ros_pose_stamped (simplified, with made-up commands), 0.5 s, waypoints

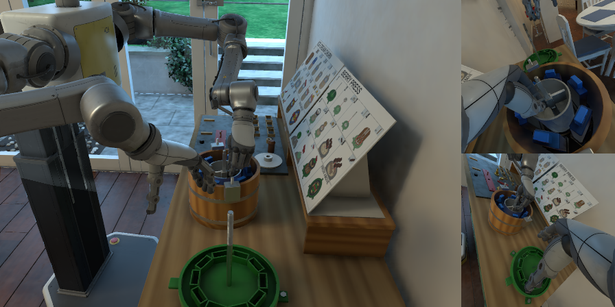R 461 -409 1056, 0 0 -100, 68 73 0, 104, tips 9 -10 133, 25 112 135, 6 113 135, -11 113 131. L 533 -113 932, -18 -11 -98, -32 95 -5, 0, tips 17 -39 134, 18 -60 135, 7 -48 68, -11 -47 60. Base. Camera 637 -931 1463, -11 86 -50, 99 14 2
right_pose: {position: {x: 0.4614, y: -0.4087, z: 1.0561}, orientation: {x: -0.367, y: -0.930, z: -0.001, w: 0.000}}
right_gripper: {position: 0.1037}
right_thumb: {thumb_x: 0.0087, thumb_y: -0.0101, thumb_z: 0.1330}
right_index: {index_x: 0.0249, index_y: 0.1123, index_z: 0.1349}
right_middle: {middle_x: 0.0065, middle_y: 0.1127, middle_z: 0.1353}
right_ring: {ring_x: -0.0114, ring_y: 0.1132, ring_z: 0.1313}
left_pose: {position: {x: 0.5326, y: -0.1128, z: 0.9323}, orientation: {x: 0.160, y: -0.981, z: 0.041, w: 0.098}}
left_gripper: {position: 0.0000}
left_thumb: {thumb_x: 0.0167, thumb_y: -0.0392, thumb_z: 0.1340}
left_index: {index_x: 0.0175, index_y: -0.0602, index_z: 0.1355}
left_middle: {middle_x: 0.0072, middle_y: -0.0484, middle_z: 0.0679}
left_ring: {ring_x: -0.0107, ring_y: -0.0471, ring_z: 0.0599}
base: {forward: 0.0000, left: 0.0000, turn_left: 0.000}

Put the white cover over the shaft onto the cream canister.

right_pose: {position: {x: 0.4615, y: -0.4089, z: 1.0559}, orientation: {x: -0.369, y: -0.929, z: -0.007, w: -0.003}}
right_thumb: {thumb_x: 0.0088, thumb_y: -0.0099, thumb_z: 0.1331}
right_index: {index_x: 0.0249, index_y: 0.1122, index_z: 0.1349}
right_middle: {middle_x: 0.0065, middle_y: 0.1127, middle_z: 0.1354}
right_ring: {ring_x: -0.0114, ring_y: 0.1131, ring_z: 0.1314}
left_pose: {position: {x: 0.5326, y: -0.1128, z: 0.9324}, orientation: {x: 0.160, y: -0.981, z: 0.041, w: 0.098}}
left_gripper: {position: 0.0033}
left_thumb: {thumb_x: 0.0167, thumb_y: -0.0362, thumb_z: 0.1336}
left_index: {index_x: 0.0171, index_y: -0.0640, index_z: 0.1354}
left_middle: {middle_x: 0.0072, middle_y: -0.0479, middle_z: 0.0724}
left_ring: {ring_x: -0.0107, ring_y: -0.0451, ring_z: 0.0649}
base: {forward: 0.0001, left: -0.0002, turn_left: 0.000}
